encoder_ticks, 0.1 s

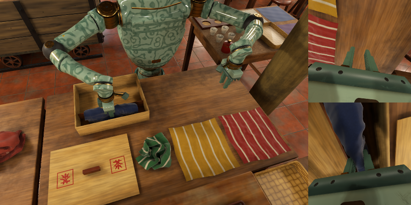R joints 80 64 -81 109 110 -101 -12, 463 -328 52, 0 0 -100, 100 -4 0, 20. L joints 94 51 -81 104 126 -116 1, 501 252 144, 0 0 -100, -100 1 0, 28. Torso joints 269. Base. Camera 1003 -285 813, -57 19 -80, 28 96 3
2958,2776,1128,3288,3296,898,1917,20,3120,2624,1126,3229,3484,724,2063,28,269,0,0,2048

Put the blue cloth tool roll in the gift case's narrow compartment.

2953,2773,1129,3280,3286,909,1920,10,3120,2623,1126,3228,3484,724,2062,28,269,0,0,2048
